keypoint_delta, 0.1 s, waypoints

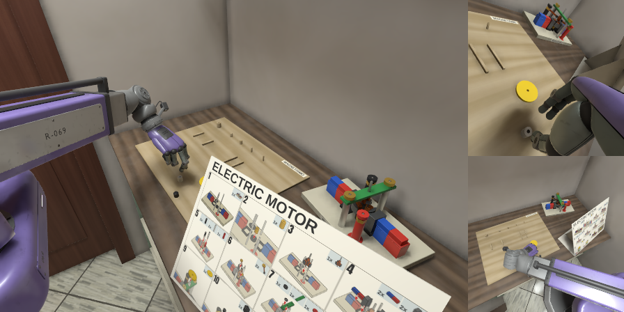R -191 509 700, 1 100 0, 83 -1 -56, 28, tips 15 26 122, 24 69 123, 6 69 123, -8 31 78, -18 32 70. Base. Camera 584, -2 57 82, 100 3 0

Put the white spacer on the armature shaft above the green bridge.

R499514501494499502502500497t500500500i500500500m500501500r500500499l501500500 B500500500
